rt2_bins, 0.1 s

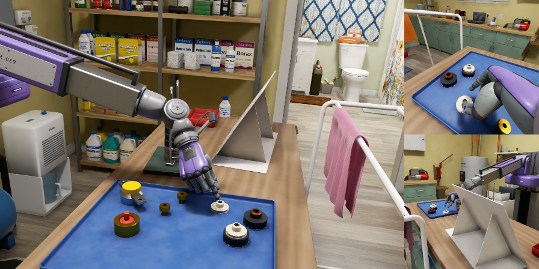R 807 -36 60, 52 8 -85, 15 -99 0, 13, tips 15 25 122, 15 70 123, 6 36 86, -9 31 79, -18 32 70. Base. Camera 908 -838 503, -17 92 -34, 98 19 5

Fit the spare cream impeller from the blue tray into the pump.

0 130 128 122 128 128 128 219 128 128 128 128 128 128 128 128 128 128 128 128 128 128 128 128 128 128
